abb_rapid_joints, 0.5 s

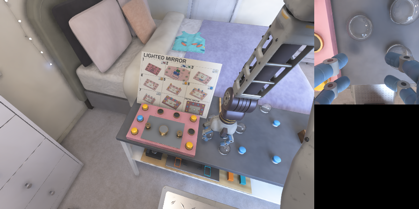R joints -7 36 137 1 7 97, 606 48 88, 0 0 -100, -1 -100 0, 50, tips 18 -33 147, 18 33 146, -18 33 146, -18 -33 146. Torso joints 485. Base. Camera 247 211 672, 62 18 -76, 28 -96 0
MoveAbsJ [-7.3,35.5,137.2,1.2,7.1,96.9], vmax, fine, tool0;
g_MoveTo 49.7;
Set_thumb [18.4,-33.0,146.6];
Set_index [18.4,32.7,146.4];
Set_middle [-18.4,33.2,146.2];
Set_ring [-18.4,-33.1,146.2];
Set_torso [485.3];
Set_base [0.0,0.0,0.0];

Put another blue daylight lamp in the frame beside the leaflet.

MoveAbsJ [12.8,37.2,136.7,0.6,5.9,72.9], vmax, fine, tool0;
g_MoveTo 50.0;
Set_index [18.4,32.2,146.3];
Set_middle [-18.4,32.6,146.1];
Set_ring [-18.4,-32.5,146.2];
Set_base [0.0,-0.1,0.0];
